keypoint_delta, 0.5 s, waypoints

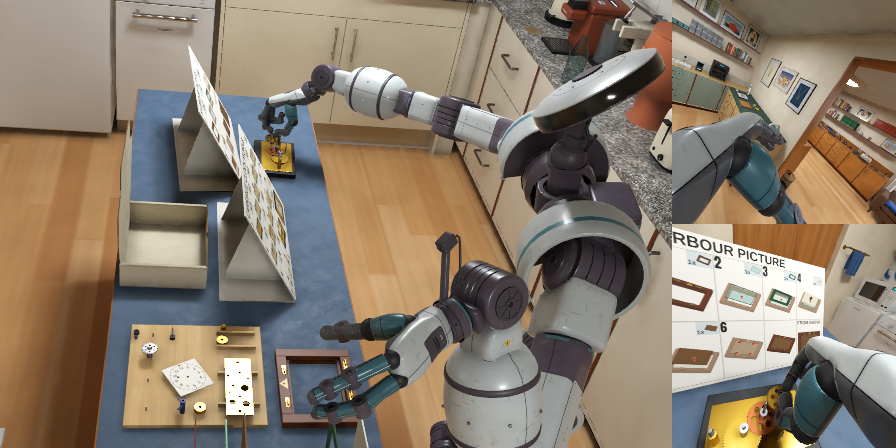R 1 1315 2266, -14 95 -27, -88 0 47, 0, tips 25 45 134, 27 69 135, 9 55 81. L 107 787 776, -90 44 3, 9 11 99, 119, tips 21 14 152, 30 -130 154, 6 -130 154. Base. Camera 1396, 9 58 81, 99 -15 0

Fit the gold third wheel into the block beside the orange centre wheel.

R500512501t500503498i501498500m500500499 L500500500499500500500500500 B500500500
